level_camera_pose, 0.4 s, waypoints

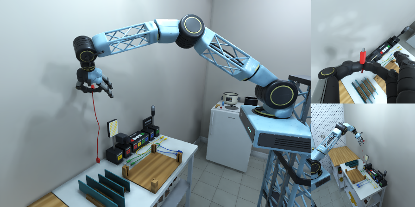R -336 196 894, -18 76 62, 97 2 25, 0, tips 0 -14 157, 30 95 176, 0 8 159, -30 94 177. Camera 710, 0 28 96, 100 -1 0
R416549473482576562597502525000t500500500i500500500m500500500r500500500

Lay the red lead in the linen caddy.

R431535479473574561592502539000t500519487i500499500m500470477r500499500
